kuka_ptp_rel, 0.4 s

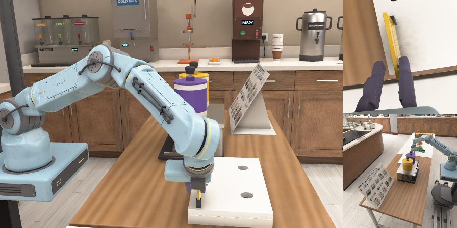R joints 18 61 -25 61 15 101 11, 649 -221 88, 1 50 -86, 100 -1 0, 22. Torso joints 477. Base. Camera 693 -954 477, -14 95 -26, 99 14 -3

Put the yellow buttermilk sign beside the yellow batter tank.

PTP_REL {A1 0.00, A2 -0.05, A3 0.02, A4 0.00, A5 -0.03, A6 0.06, A7 0.00}
GRIP(0.0)
